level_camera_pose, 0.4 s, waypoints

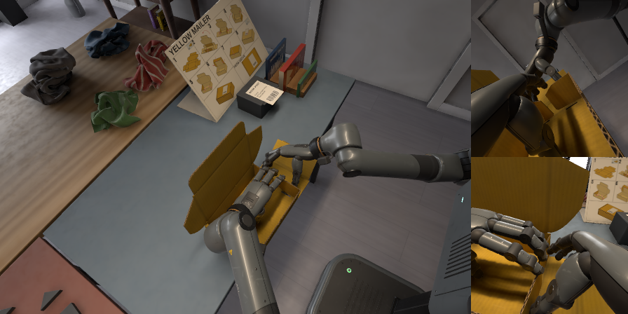R 61 749 414, -39 83 -39, -75 -4 66, 88, tips 16 -6 124, 28 99 125, 6 100 124, -17 100 121. L 23 750 346, 24 89 39, -48 46 -75, 96, tips 17 26 115, 31 -119 115, 6 -120 116, -19 -120 113. Base. Camera 794, -8 83 55, 100 10 0
R515687353461583461425496566088t500500500i500500500m500500500r500500500 L506688337524589539452546425096t500500500i500500500m500500500r500500500 B500500500

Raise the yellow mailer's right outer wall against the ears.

R514688353461583460425496566090t501499500 L506691337528586542453550427096t499501500
